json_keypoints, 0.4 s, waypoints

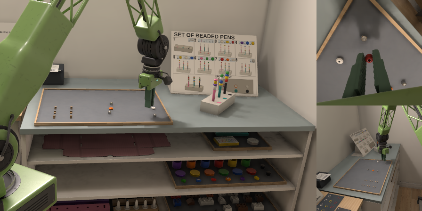R 733 -135 44, 0 0 -100, -100 0 0, 14. Base. Camera -543 -702 579, 86 36 -35, 41 -91 8
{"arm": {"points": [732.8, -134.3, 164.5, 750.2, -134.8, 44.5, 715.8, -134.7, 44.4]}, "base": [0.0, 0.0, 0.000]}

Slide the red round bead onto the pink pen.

{"arm": {"points": [835.3, -223.5, 258.4, 851.6, -223.4, 138.4, 819.0, -223.9, 138.4]}, "base": [0.0, -0.1, 0.000]}
